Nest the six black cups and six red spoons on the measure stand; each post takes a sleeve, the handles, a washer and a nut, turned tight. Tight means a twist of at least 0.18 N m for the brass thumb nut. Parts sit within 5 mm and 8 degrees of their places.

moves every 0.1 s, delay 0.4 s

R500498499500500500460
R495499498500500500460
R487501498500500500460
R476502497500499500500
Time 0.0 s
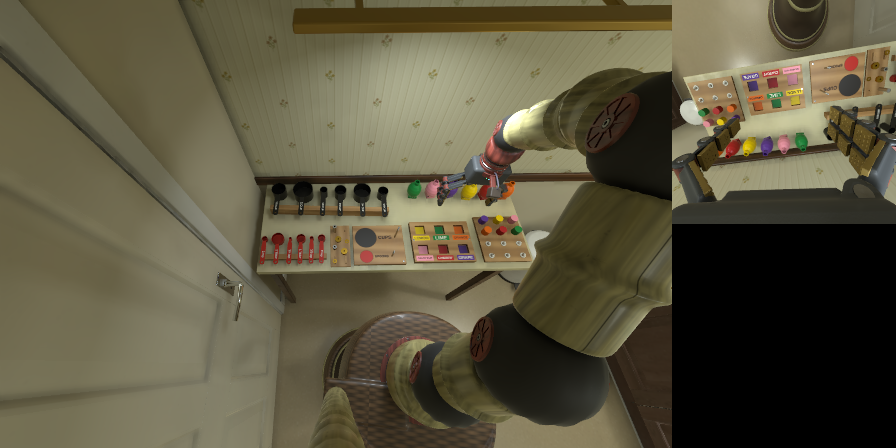C563 R596676360500600501401500510132e566539285

R467503496500498500460
R456504495500498500460
R447506495500498500460
R442506495500498500500
R440507495500498501500
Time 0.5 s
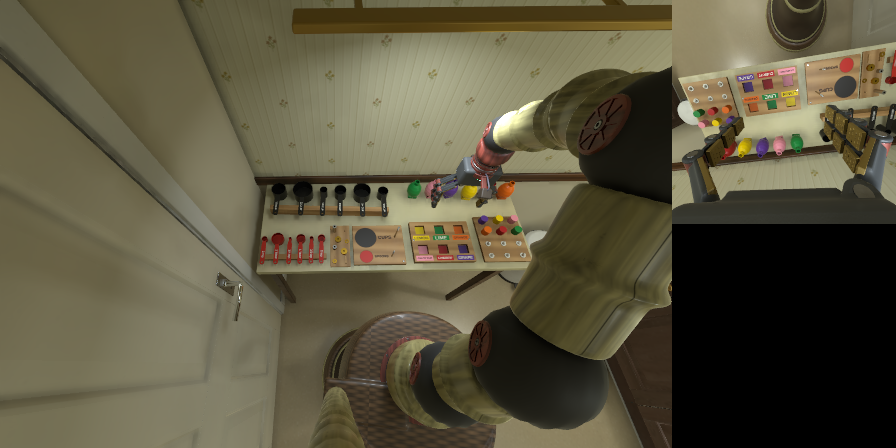C563 R589677359500600501400500509119e563539285

R439507494500498501500
R439508493500497501500
R439507494
R439507494500498502500
R441507495500498502500
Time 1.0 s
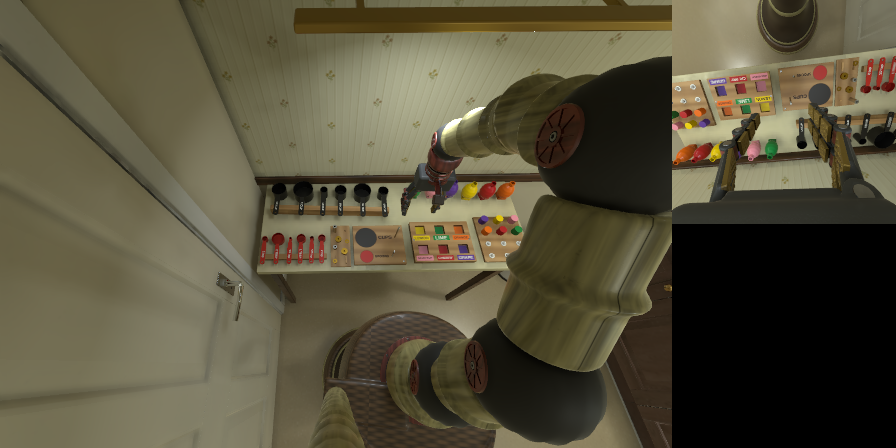C563 R561681358501600500400501506075e554538284

R444507495500497501500
R449507495
R456505496500498502500
R464503496
R471503496500499502500
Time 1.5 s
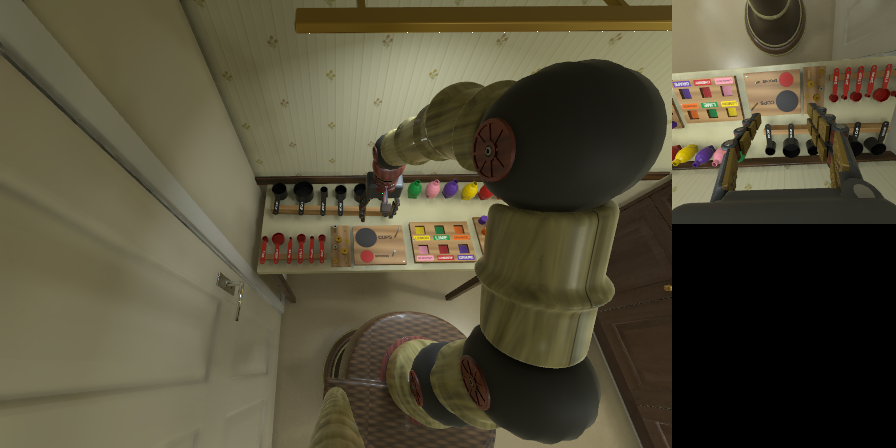C563 R529686355501600500400501502075e542539285

R478502497500499501500
R485501499
R492499499
hold
hold
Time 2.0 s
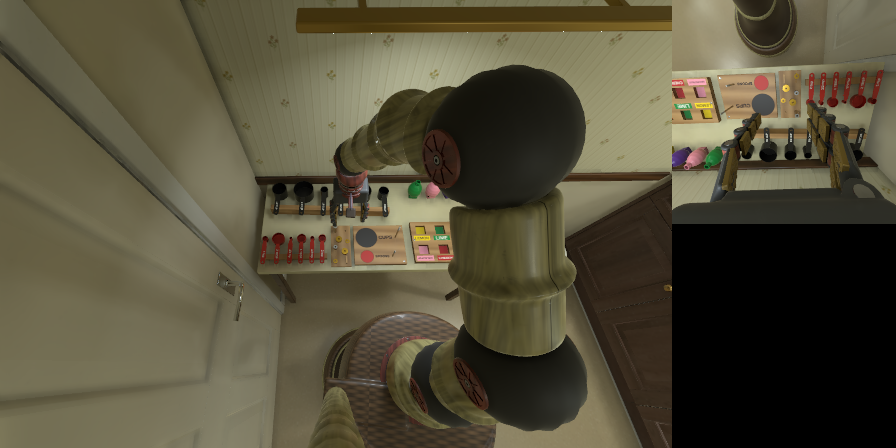C563 R508689353501600500400501499075e533541287

hold
hold
hold
hold
hold
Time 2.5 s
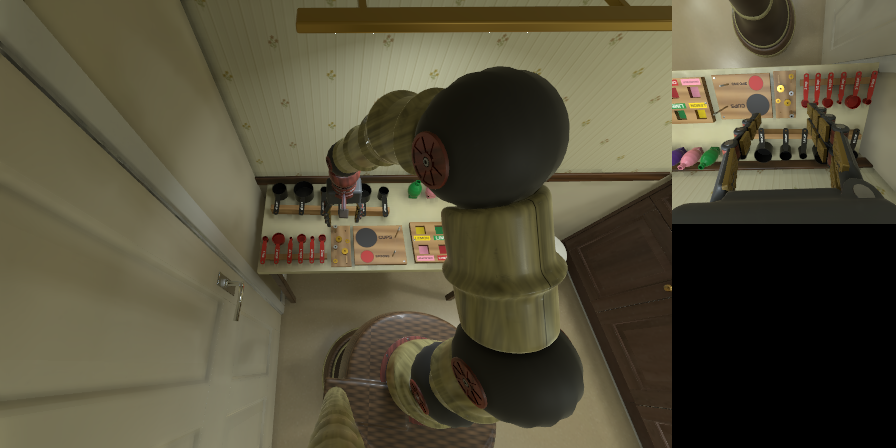C563 R505689353500600500400500498075e531542288

R502498498
R502497498
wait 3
R501500498
R501504498e498507504
R501510498e499514504
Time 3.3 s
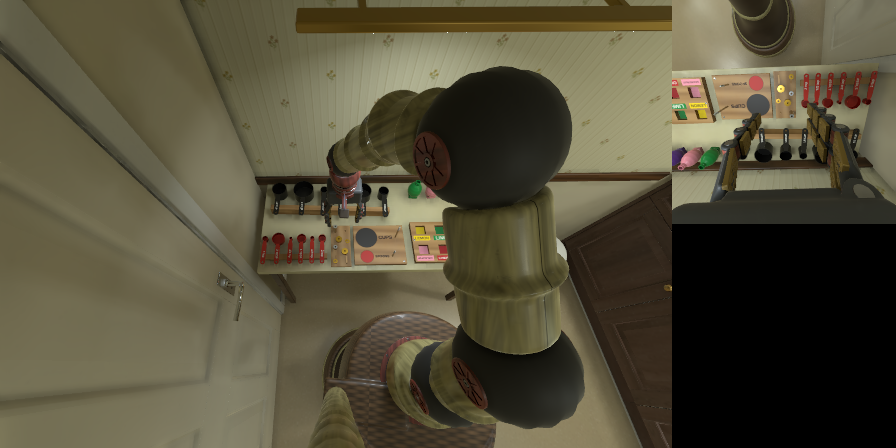C563 R505689353500600500400500498075e531542288

R501517499e498520504
R501522499e498523506
R501522499e498523506
R501519499e498521504
R501516499e499520503
R501516498e499520503
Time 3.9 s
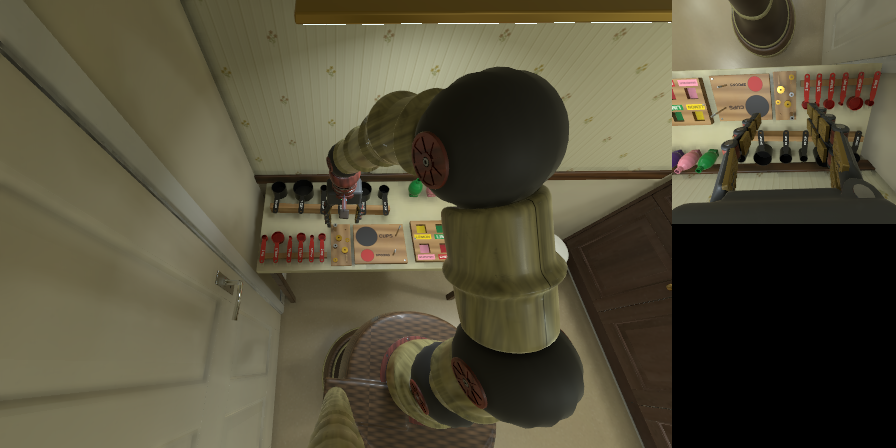C563 R505690353500600500400500498075e531542288

R501517498e499520503
R501517499e499520504
R501516499e499520504
R501514499e499519502
R501516499e499520503
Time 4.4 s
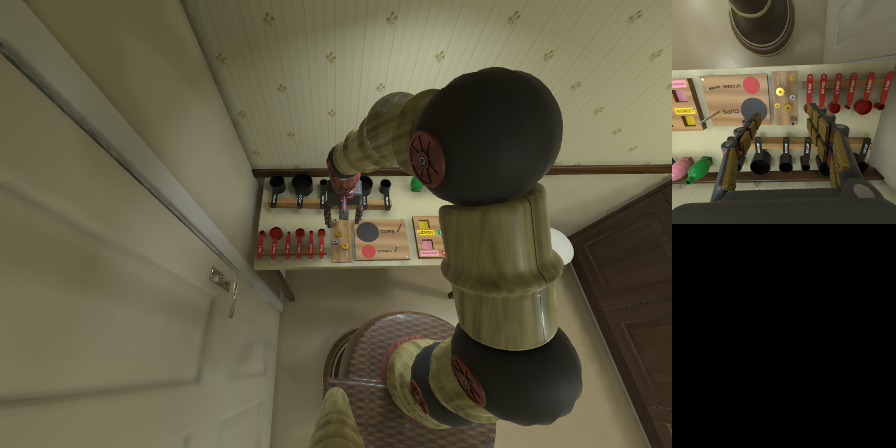C563 R505691353500600500400500498075e530543289

R501516499e499520503
R501518499e499520504
R501516499e499519503
R501515498e499519503
R501514499e499518502
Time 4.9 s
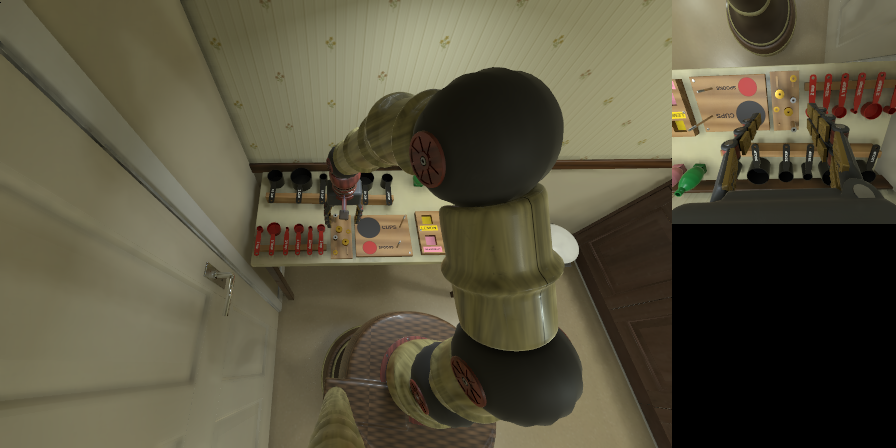C563 R505691353500600500400500498075e530543289

R501515499e499519503
R501516499e499519503
R501514499e499518502
R501508499e500515499
hold
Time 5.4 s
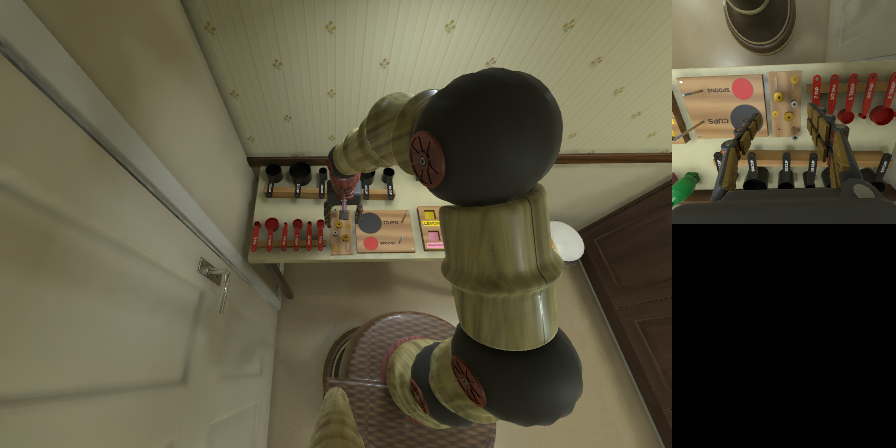C563 R505691353500600500400500498075e530544289

hold
hold
hold
hold
R498501508500500500460
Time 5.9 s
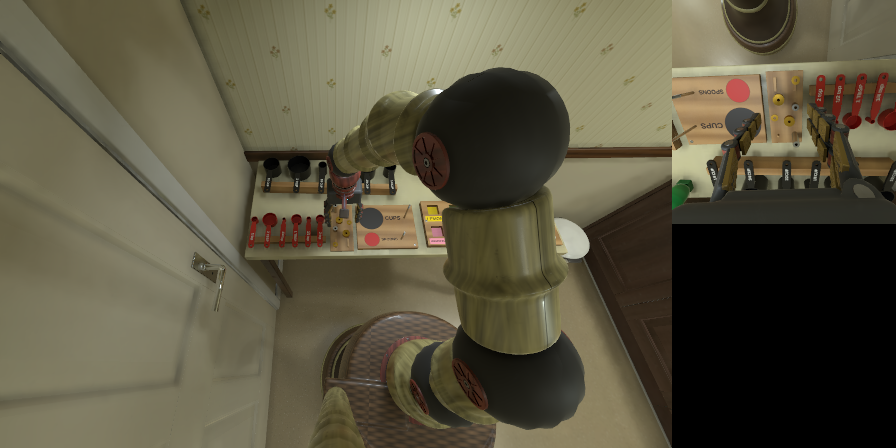C563 R505689353500600500400500498075e531542288

R495502518500500500460
R491505530500500500460
R489506536
R490506533
R493503526501500501460
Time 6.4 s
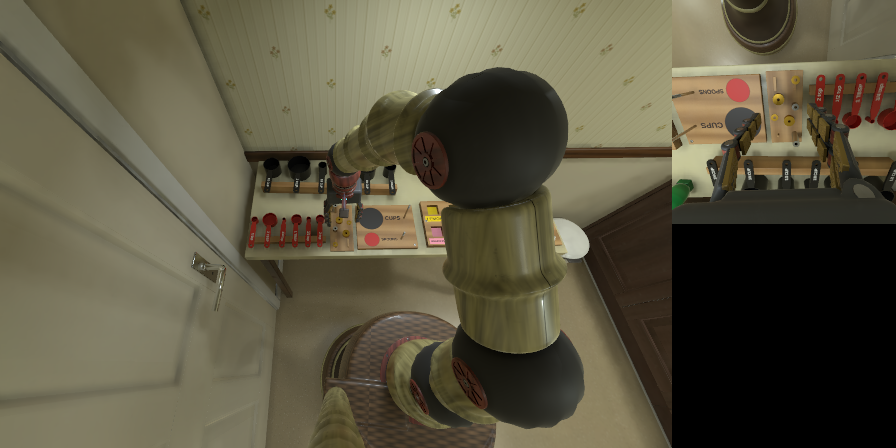C563 R505689354500600500400500498075e530543289

R495501517501500501461
R497500511
R499499505
hold
hold
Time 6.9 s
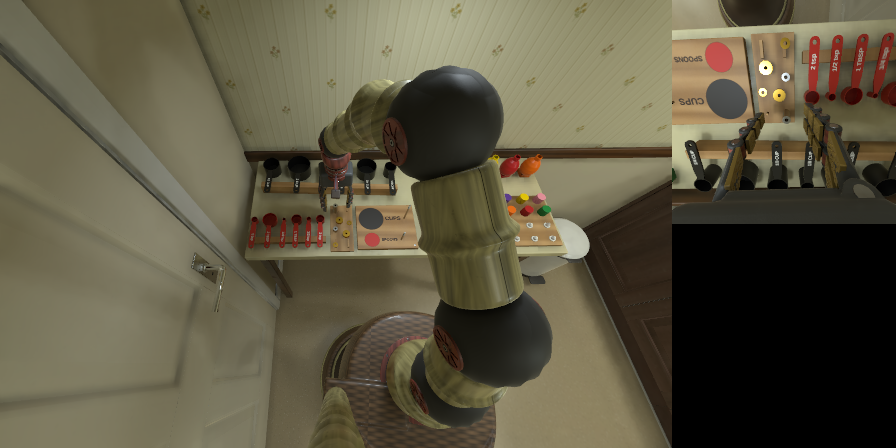C563 R500693369501600499400501498064e527550300

R501499499
hold
hold
hold
R501506498
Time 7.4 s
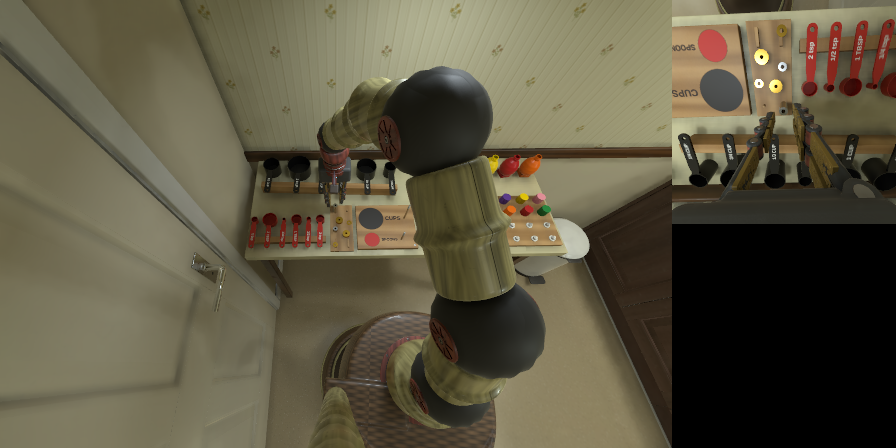C563 R499693374500600500400500498029e526552303

R501514498
R501519498
R501518498
R501515498
R501509498
R501503498
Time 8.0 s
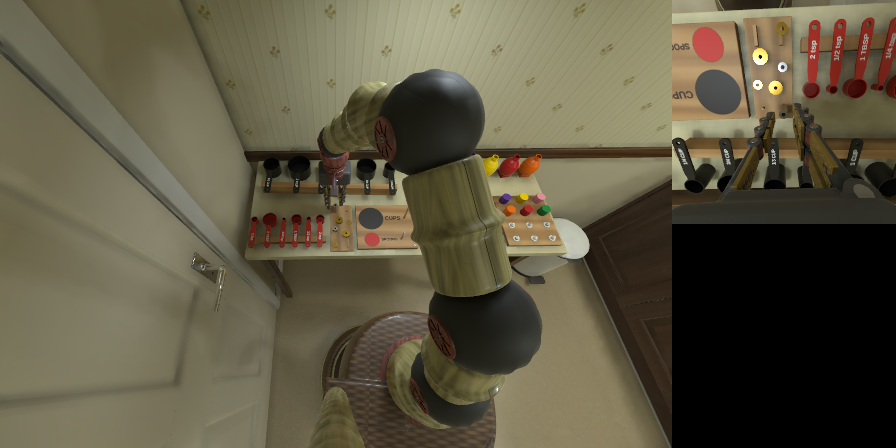C563 R499698374500600500400500498029e525553305

R501500498
hold
R500498499500500500481
hold
R501498499
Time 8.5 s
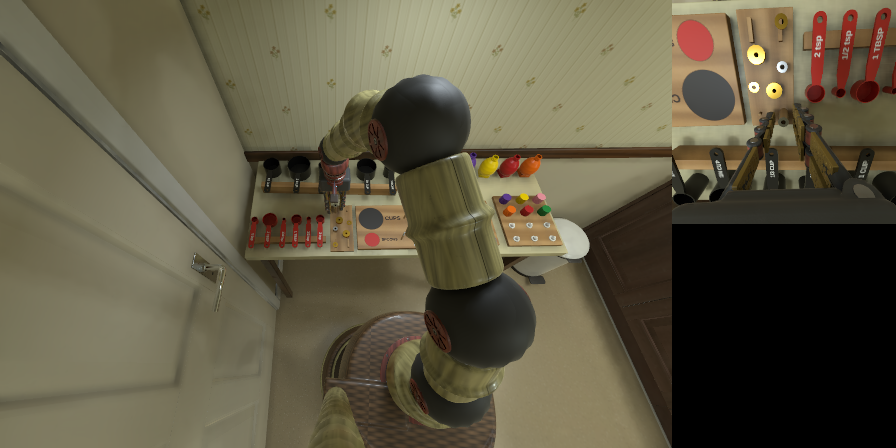C563 R499704373500600500400500498029e524557307

hold
hold
hold
hold
hold
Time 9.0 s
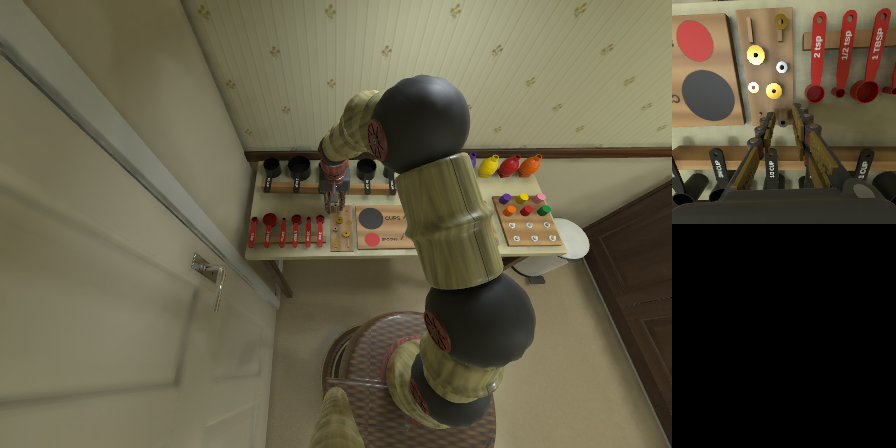C563 R499704373500600500400500498026e524557308

R501498499500500500496
R501498499500500500505
hold
hold
hold
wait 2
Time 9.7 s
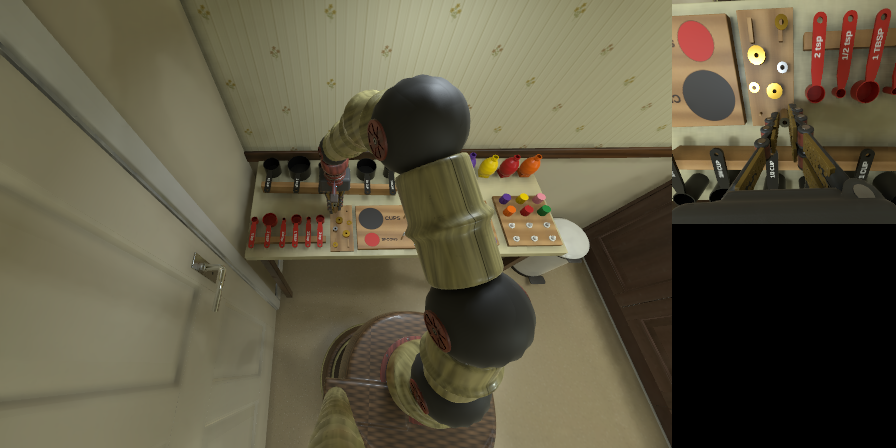C563 R499704374500600500400500498014e524557308

R500493499
R500486499
R501479499
R501474499
R501465499
R503456500
R517454498
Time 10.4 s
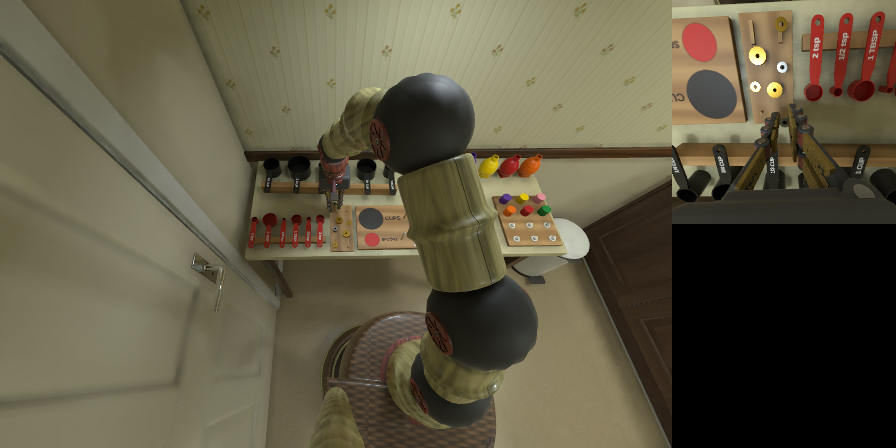C563 R499701373500600500400500498014e524556306

R533459496
R550474495
R561489495
R566499494
R565500494
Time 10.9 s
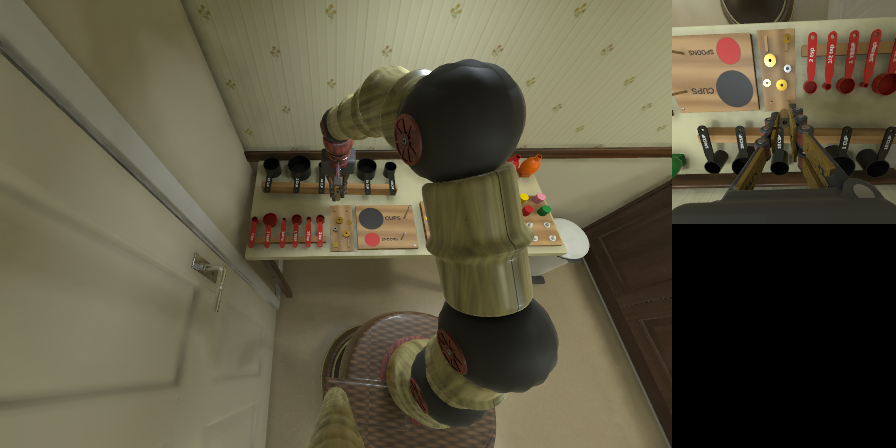C563 R501683373500600500400500498014e529547297

R560500494
R555499494
R547499495
R540499495
R532500496
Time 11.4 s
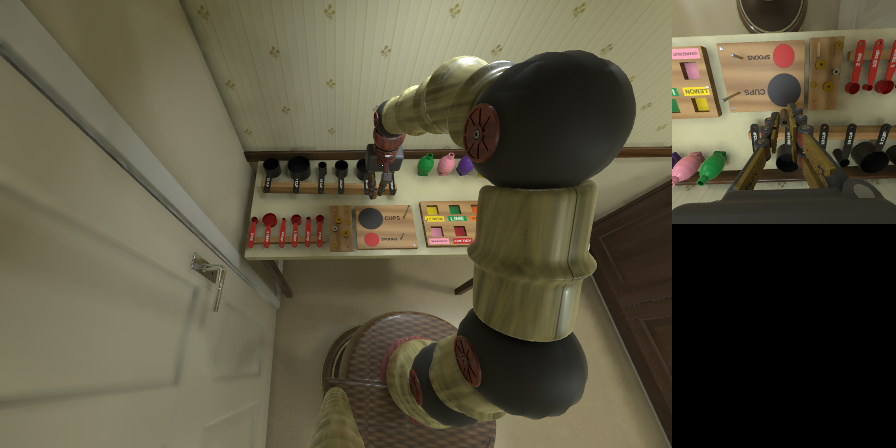C563 R534677371499600500400499498014e542541291

R525499497
R518499498500500500500
R513499498
R507499498
hold
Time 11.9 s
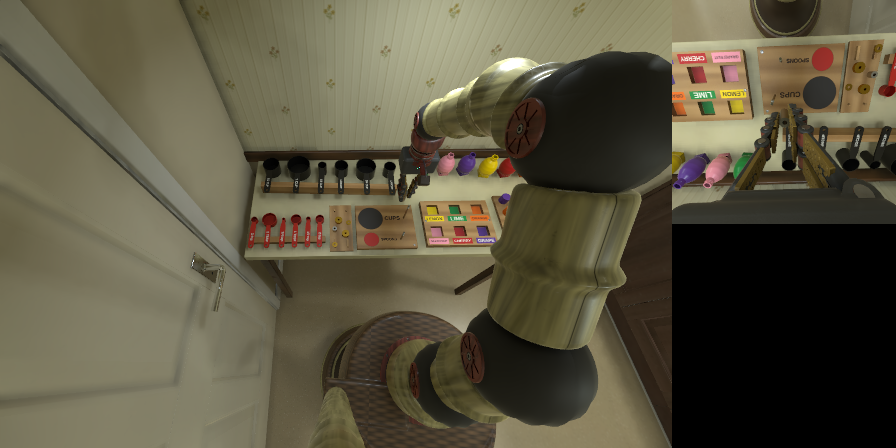C563 R555677369500600500400500498014e550540289

hold
hold
hold
hold
hold
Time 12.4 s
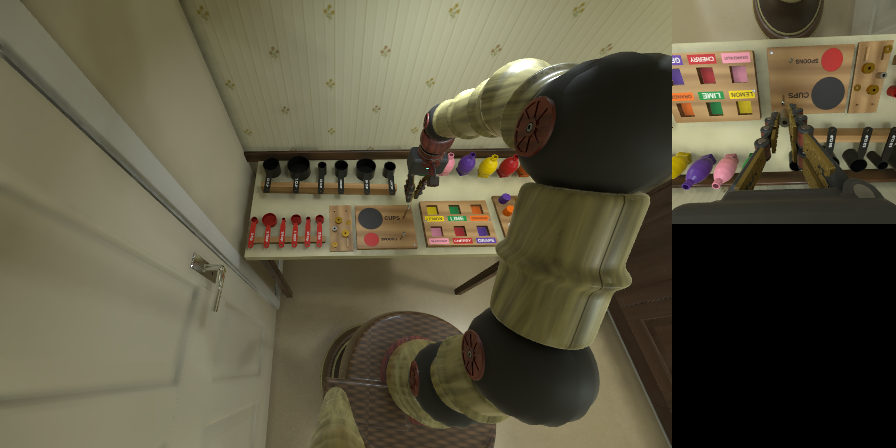C563 R559677369500600500400500498014e552540289

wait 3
R502501495
R503503492
R503505492
R502505495
R501506498
R500505499
R500503499
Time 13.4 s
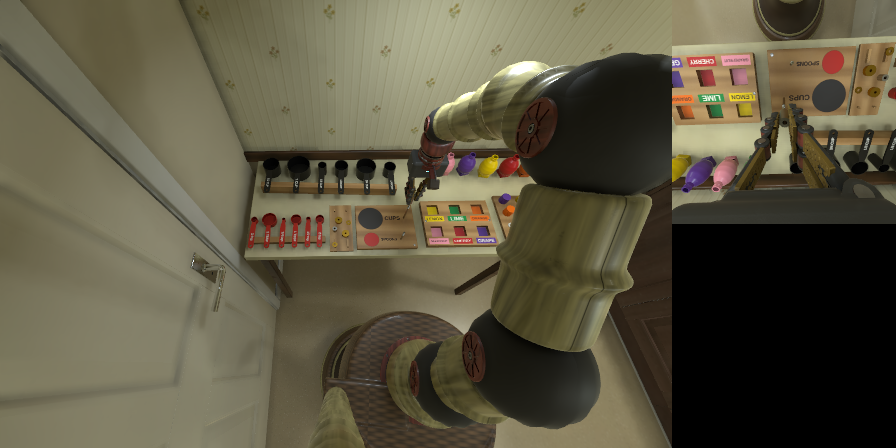C563 R560678367500600500400500498014e553540289

hold
hold
hold
R501505499
R501514499
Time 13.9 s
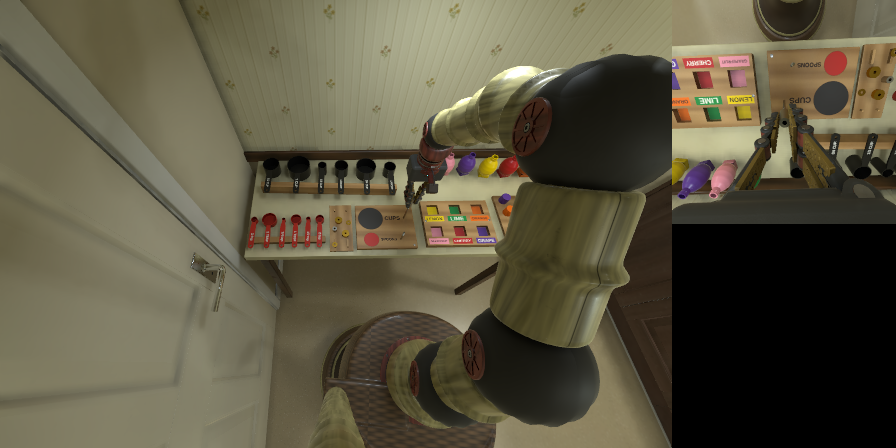C563 R560682366500600500400500498014e553541290

R501521499
R501524499
R501525499
R500524498
R500521499
R501517499
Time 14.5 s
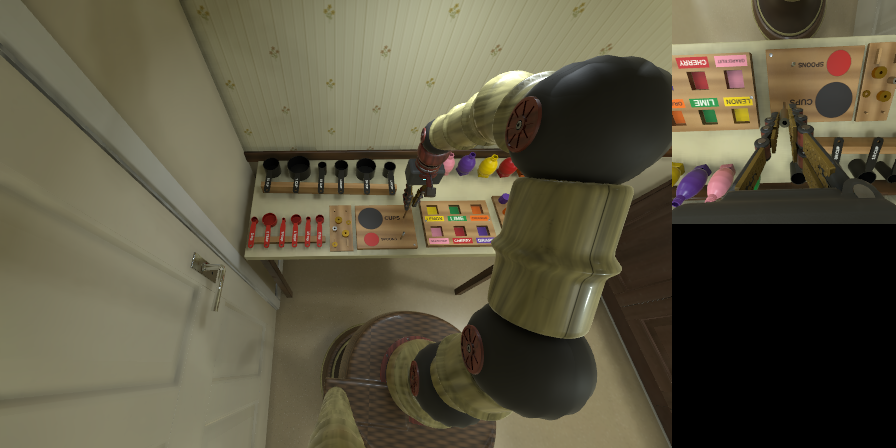C563 R560687366500600499400500498014e553544294

R501512499
R501507498
R500503498
R500500498500500500515
hold
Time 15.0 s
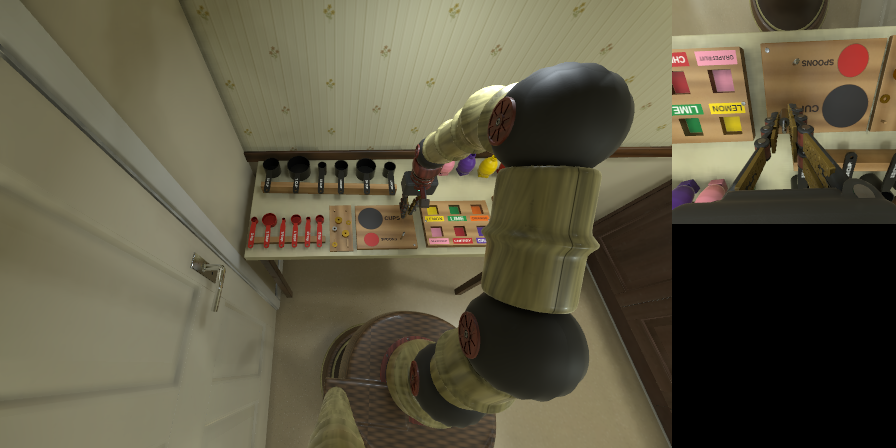C563 R560700366500600499400500498014e554549301

hold
hold
hold
hold
hold
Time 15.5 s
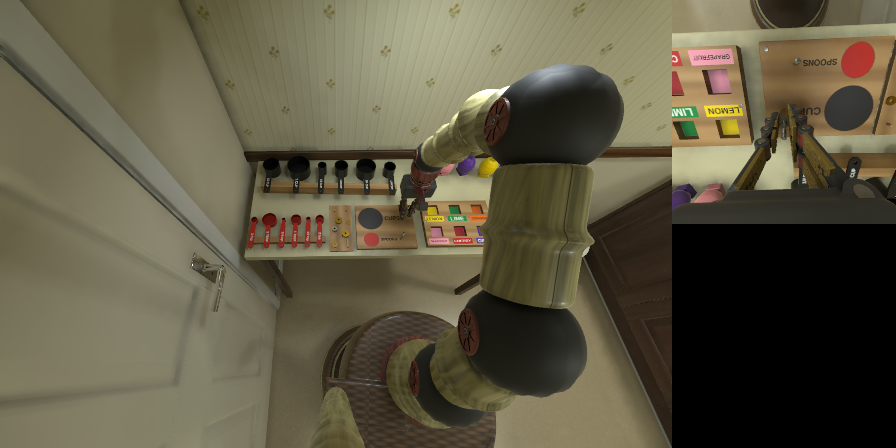C563 R560702366500600500400500498014e554551302

hold
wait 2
R501489499
R501477499500500500497
R499461499
R493454498
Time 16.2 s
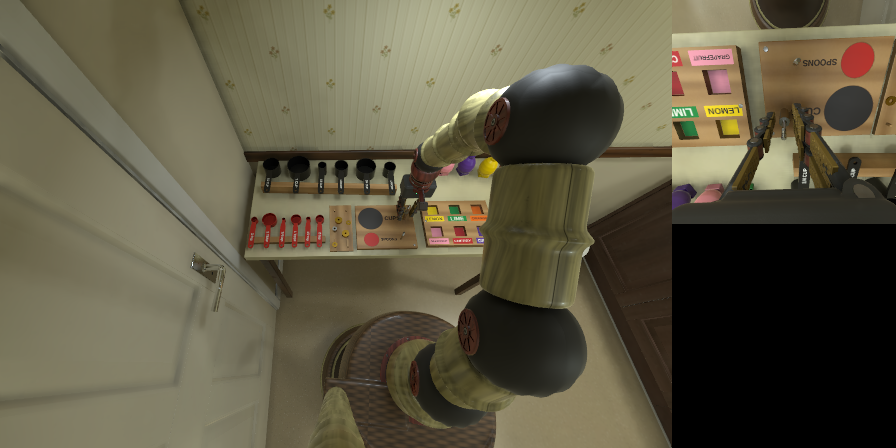C563 R560702366500600500400500498029e554551302

R473461495500498500500
R451477489500495500500
R436490487500494500500
R433496487500494500500
R433500486499494501500
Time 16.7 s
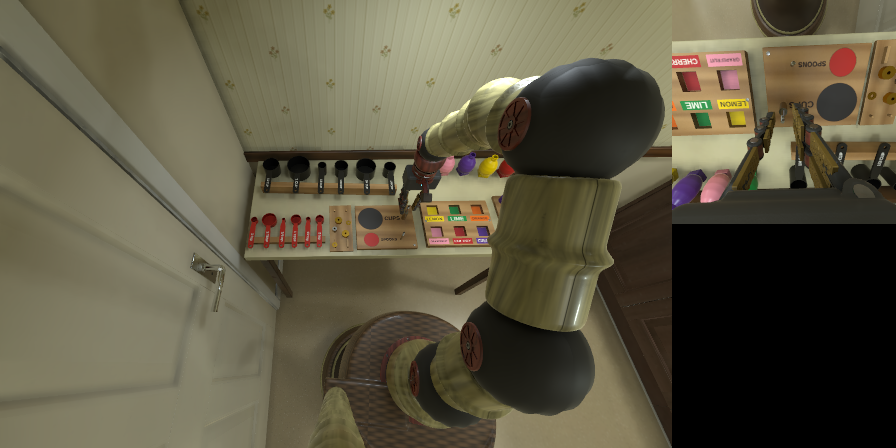C563 R558689366500600500400500498029e552544293

R434500486499493501500
R436500486500493501500
R438504487500494502500
R451517489500496502500
R468530492500497501500
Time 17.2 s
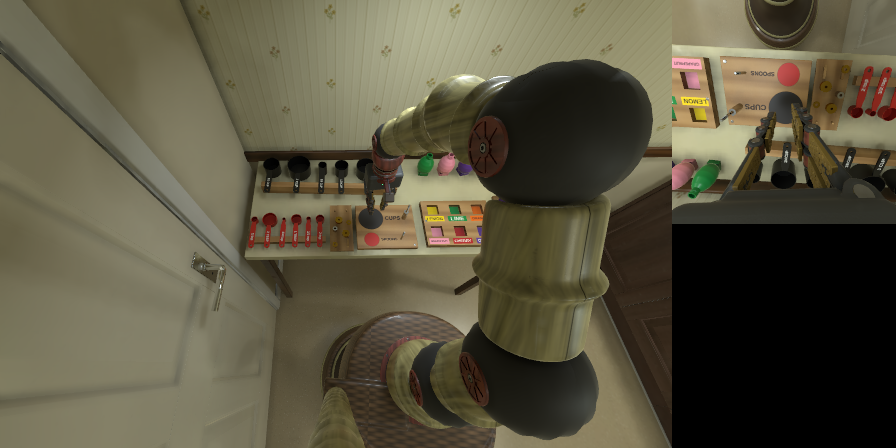C563 R532683361501600501401501490026e541540287

R485533496
R495528498
R501520498500500502500
R502512498
R501505498
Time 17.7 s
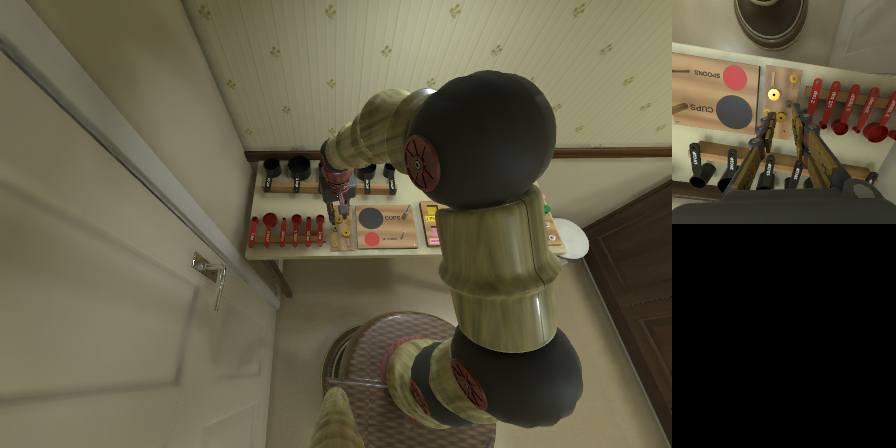C563 R500690355501600500402501480026e528544290

R500501499
hold
hold
hold
hold
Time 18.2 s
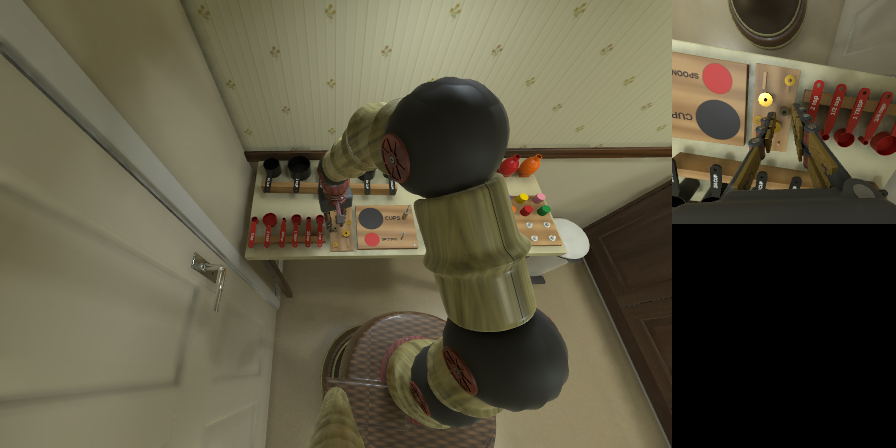C563 R499700354500600500402500479026e525549295

hold
R501505499
R501511499
R501514499
R500512500
R500509499
R501506498
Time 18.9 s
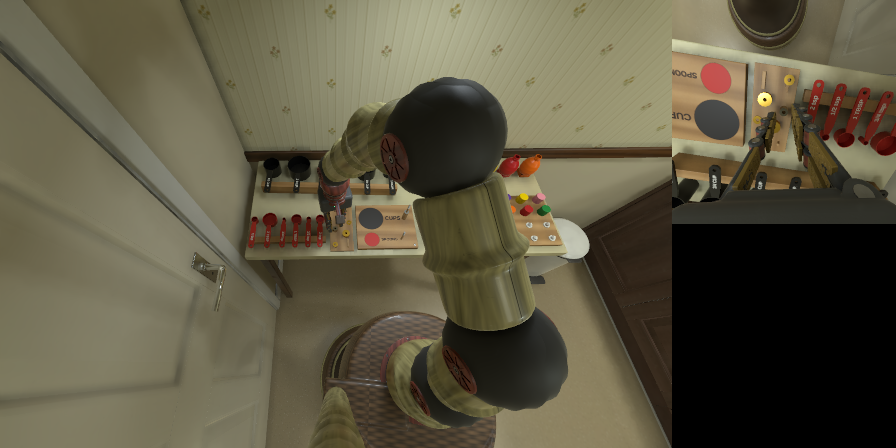C563 R499700355500600500402500479026e525549295

R501502499
R501500499
hold
R501498499500500500484
hold
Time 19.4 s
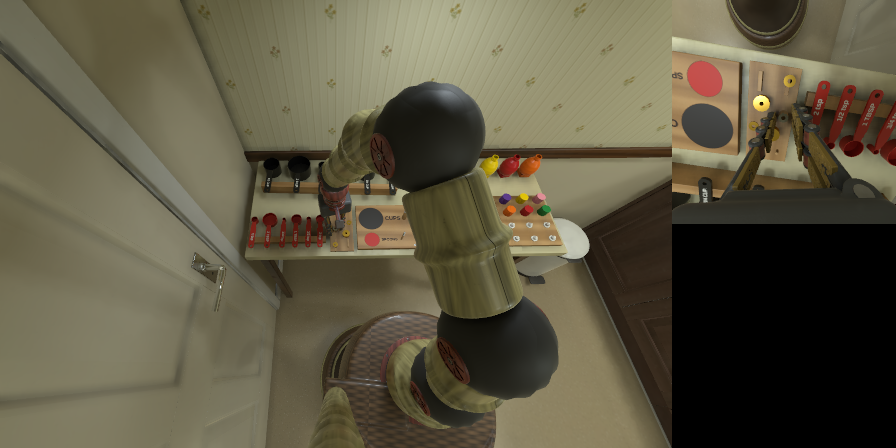C563 R499707355500600500402500479026e524553299

hold
hold
hold
hold
hold
hold
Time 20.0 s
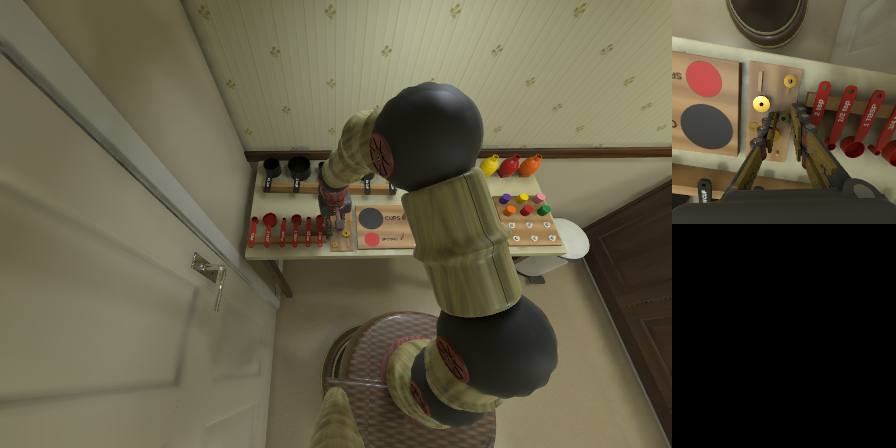C563 R499708355500600500402500479019e523553299

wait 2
R501493499
R501486499
R501479499
R502475498
R507467498
R516462498
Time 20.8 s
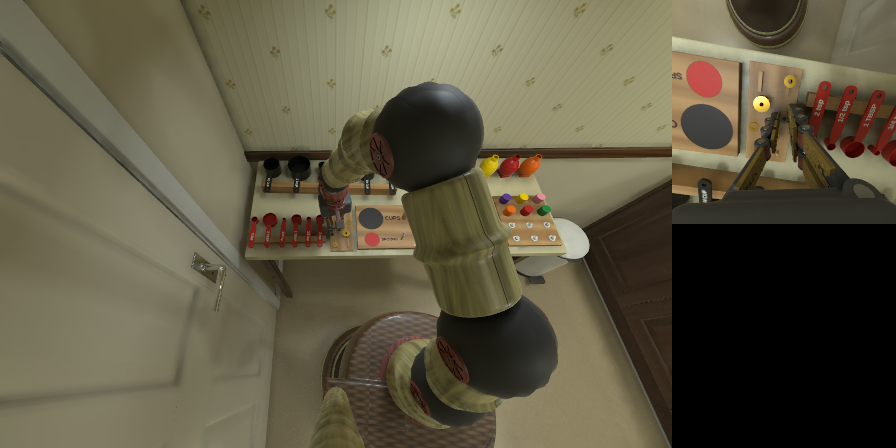C563 R499707355500600500402500479014e524553299

R536471495
R554485493
R563495492
R564498492
R560500492
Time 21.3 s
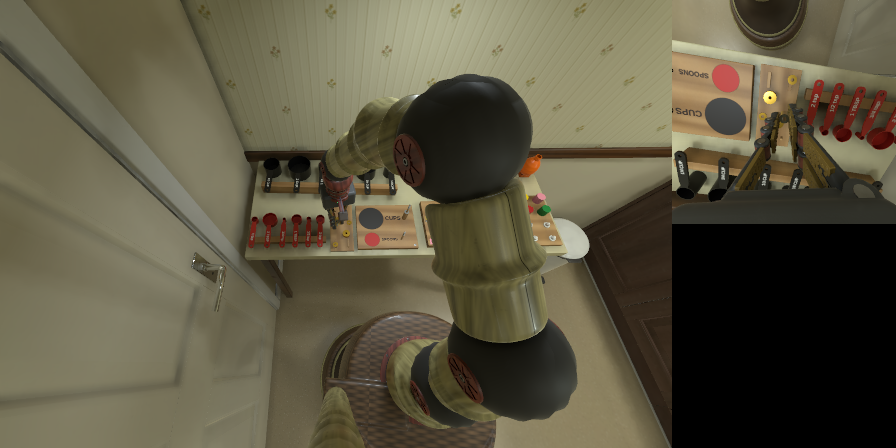C563 R502693354500600500402500479014e529545290

R555500492
R547500493
R540499494
R532499495
R525499496
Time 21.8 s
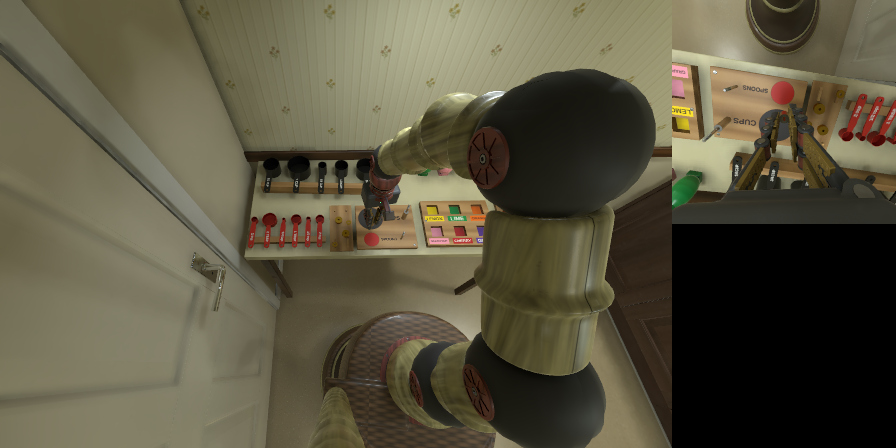C563 R531689351499600500402499479014e542540284

R518499498
R513499498
R507499498
hold
hold
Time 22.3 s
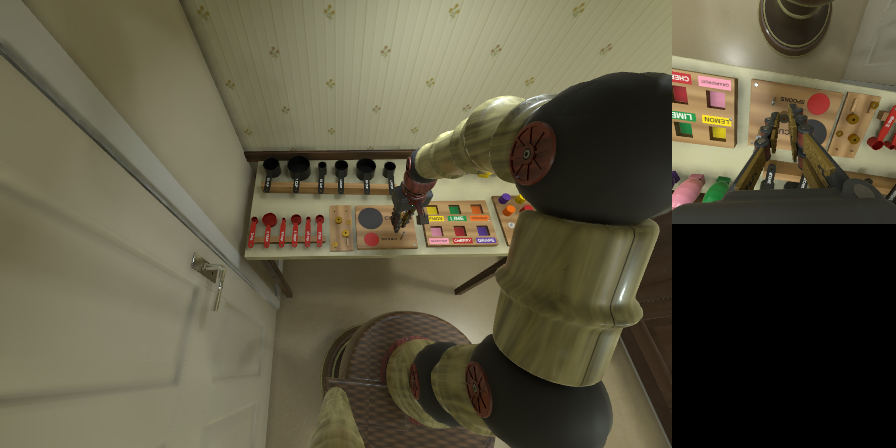C563 R550689349499600500402499479014e549539282

hold
hold
hold
hold
hold
